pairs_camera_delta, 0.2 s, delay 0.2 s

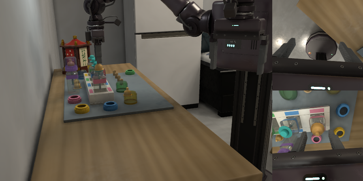R -154 -129 1073, 3 95 30, 24 28 -93, 54. L 259 -62 682, 4 95 30, -77 -16 61, 110. Base. Camera 384, -3 -95 -30

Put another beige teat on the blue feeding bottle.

R: position x=+27 y=-14 z=+10 rotation rx=+0.3 ry=+9.4 rz=+2.9 | L: position x=+0 y=+0 z=+0 rotation rx=+0.0 ry=+0.0 rz=+0.0
